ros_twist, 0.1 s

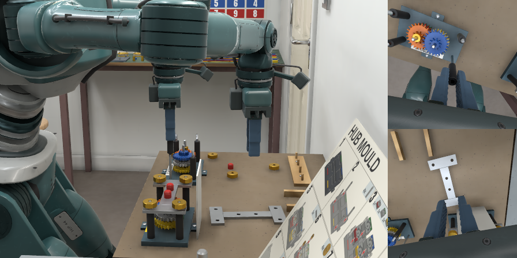R 428 -189 151, 0 0 -100, -5 -100 0, 20. L 277 20 119, 0 0 -100, -3 -100 0, 13. Base. Camera 248 -1188 485, 6 96 -28, 100 -7 -1

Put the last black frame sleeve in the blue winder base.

right_twist: {linear: {x: 0.000, y: 0.000, z: 0.000}, angular: {x: 0.00, y: 0.00, z: 0.00}}
right_gripper: {position: 0.020}
left_twist: {linear: {x: 0.000, y: -0.001, z: -0.120}, angular: {x: 0.00, y: 0.00, z: 0.00}}
left_gripper: {position: 0.000}
cmd_vel: {linear: {x: 0.000, y: 0.000}, angular: {z: 0.00}}
